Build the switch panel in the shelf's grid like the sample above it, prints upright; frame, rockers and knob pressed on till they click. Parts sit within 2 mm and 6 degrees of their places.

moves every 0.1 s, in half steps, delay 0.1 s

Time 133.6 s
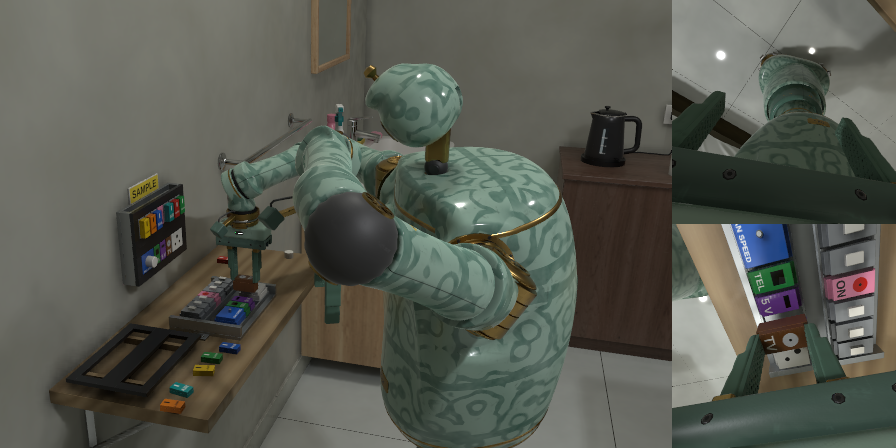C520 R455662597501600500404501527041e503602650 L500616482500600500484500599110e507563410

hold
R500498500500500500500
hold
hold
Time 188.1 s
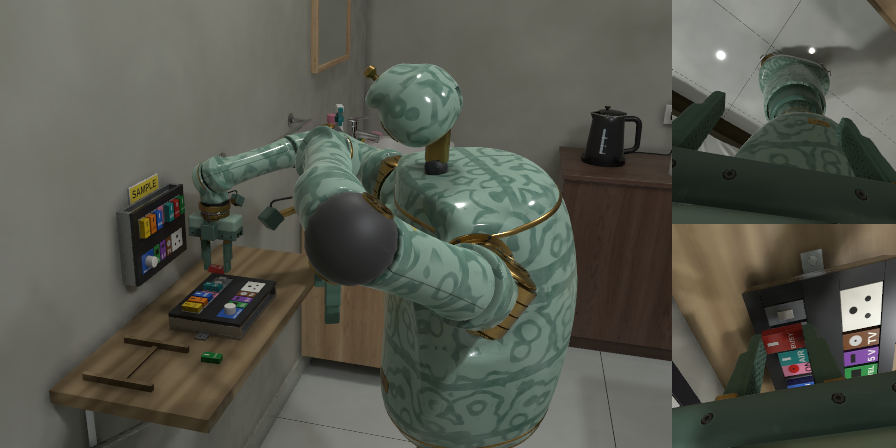C520 R438663611500600501597500474037e499597648 L500616482500600500484500599110e507563410

R503512491
hold
hold
hold
R500504500500502500500
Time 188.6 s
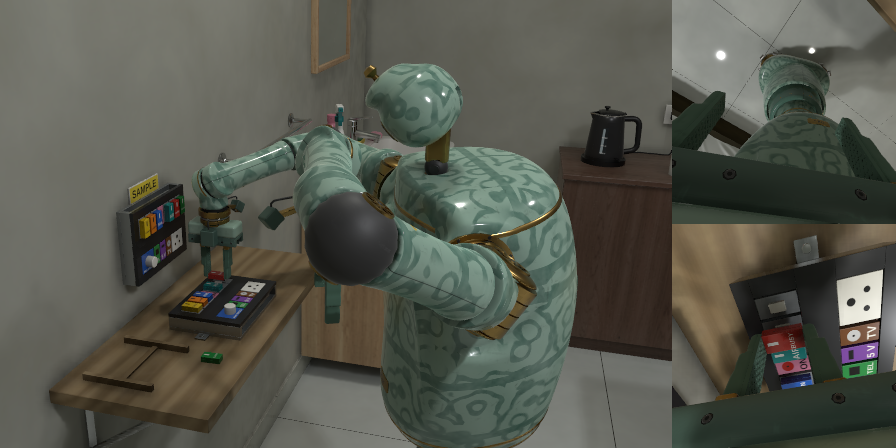C520 R438666609500600500597500474037e497597647 L500616482500600500484500599110e507563410

R500510500
R500514500
R502514500
R502514500
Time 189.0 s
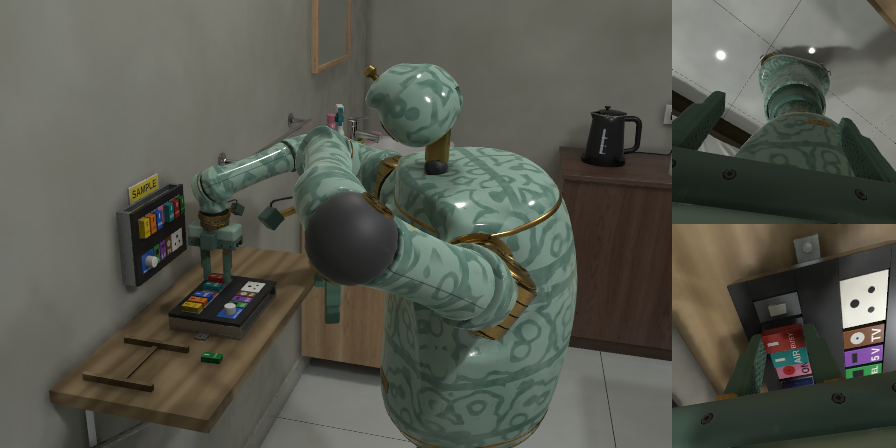C520 R438668609501600501596500474037e497598647 L500616482500600500484500599110e507563410

R500514500
R500518500
R500520500
R500522502500500500500
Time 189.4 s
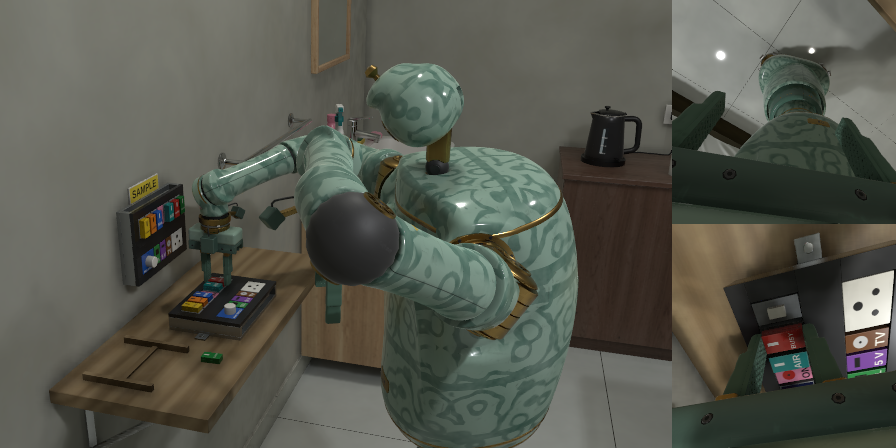C520 R438669609500600501596500474037e496598647 L500616482500600501484499599110e507563410

R500522500
R500516500
R500508500
R500502500
R500498500
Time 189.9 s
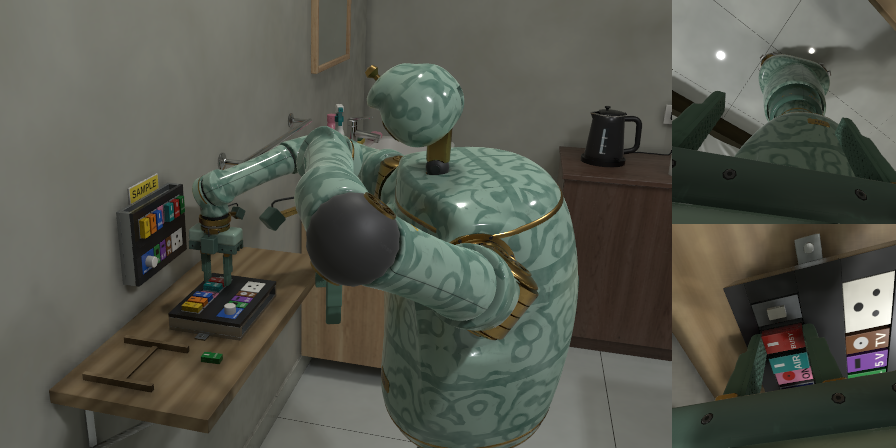C520 R438670609500600501596500474037e496599647 L500616482500600500484500599110e507563410

hold
R502498500
hold
hold
